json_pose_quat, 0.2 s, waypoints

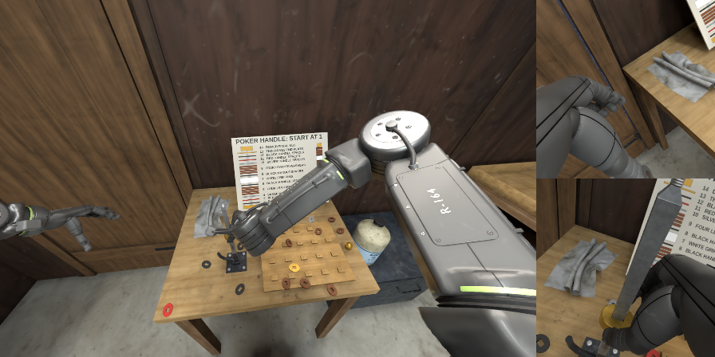R 466 26 168, 12 40 -91, 97 -23 3, 15, tips 13 16 104, 13 50 105, 5 38 53, -8 36 47, -19 35 43. L 521 370 202, -9 -33 -94, -97 26 0, 81, tips 13 10 103, 18 -89 104, 3 -90 105, -11 -90 102, -24 -88 86. Base. Camera 138 -16 623, 76 -16 -62, -21 -98 0
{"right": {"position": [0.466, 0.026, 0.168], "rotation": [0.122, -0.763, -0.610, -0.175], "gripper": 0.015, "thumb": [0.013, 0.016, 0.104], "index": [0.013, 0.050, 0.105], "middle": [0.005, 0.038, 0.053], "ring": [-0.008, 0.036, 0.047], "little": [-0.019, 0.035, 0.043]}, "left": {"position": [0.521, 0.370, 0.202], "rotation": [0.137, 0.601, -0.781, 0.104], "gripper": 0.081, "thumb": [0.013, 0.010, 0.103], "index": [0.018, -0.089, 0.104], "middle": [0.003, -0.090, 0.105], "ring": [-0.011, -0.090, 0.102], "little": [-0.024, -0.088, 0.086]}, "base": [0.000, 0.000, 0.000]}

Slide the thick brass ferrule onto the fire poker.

{"right": {"gripper": 0.000, "thumb": [0.013, 0.020, 0.104], "index": [0.013, 0.047, 0.104], "ring": [-0.008, 0.036, 0.048], "little": [-0.018, 0.035, 0.043]}, "left": {"position": [0.521, 0.371, 0.202]}}
